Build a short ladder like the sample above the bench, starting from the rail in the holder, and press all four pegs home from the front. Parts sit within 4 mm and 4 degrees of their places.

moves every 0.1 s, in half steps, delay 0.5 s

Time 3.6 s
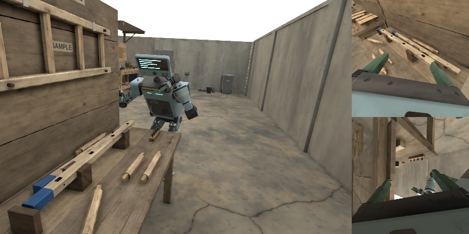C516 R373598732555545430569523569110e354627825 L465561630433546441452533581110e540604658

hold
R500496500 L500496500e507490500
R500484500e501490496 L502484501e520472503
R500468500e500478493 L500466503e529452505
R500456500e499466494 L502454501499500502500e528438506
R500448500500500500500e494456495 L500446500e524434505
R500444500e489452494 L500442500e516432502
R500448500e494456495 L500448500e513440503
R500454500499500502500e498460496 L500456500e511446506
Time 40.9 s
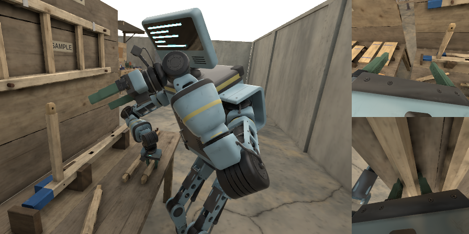C516 R475655519505595531402499518037e433590566 L455530382412546490507534594110e545564359

R499462502
R494448498498500499500
R484440488497500498500
R466438479492500494500
R445440470484500491500
R427438464476500489500
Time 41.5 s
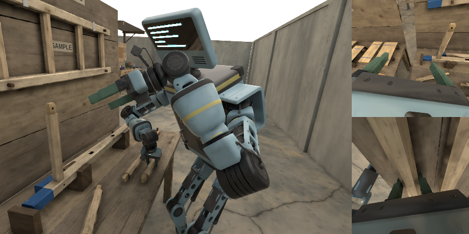C516 R475653519505595531402499518037e432589566 L455530382412546490507534594110e545564359

R412434458466502489500e493426565
R405426453456502492500e504426576
R404420454450500497500e518434579
R404414457445500503500
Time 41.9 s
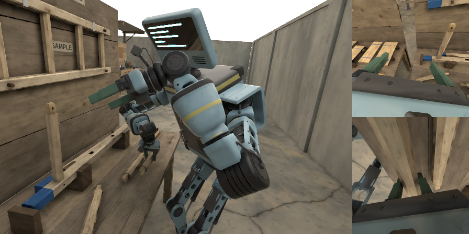C516 R471641516507596528402502518037e429583567 L455530382412546490507534594110e545564359

R408412459442500503500
R408408459441500505500
R404404461440502507500
R406404465441502508500
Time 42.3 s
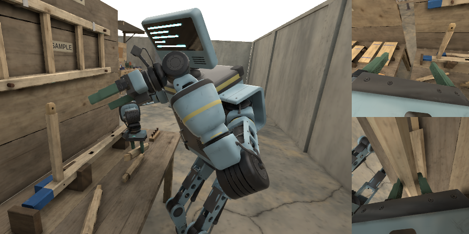C516 R456629509514599509402512518037e428569580 L454530382412546490507534594110e545564359

R407400467438504508500
R411406472439508511500
R412416480438512515500
R419436491443514519500
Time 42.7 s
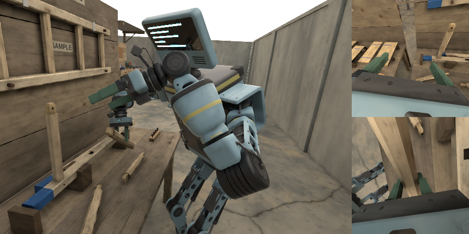C516 R433607499512592463402517510037e435558596 L455530382412546490507534594110e545564359

R428464502451516521500
R443492509465516519500
R459512514477514513500
R480520510490510507500
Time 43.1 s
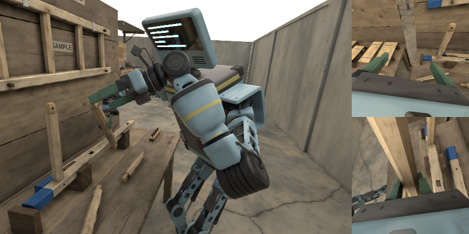C516 R413587492505567426401514506037e441553603 L455530382412546490507534594110e545564359

R491518506
R500510500
R501504498
hold
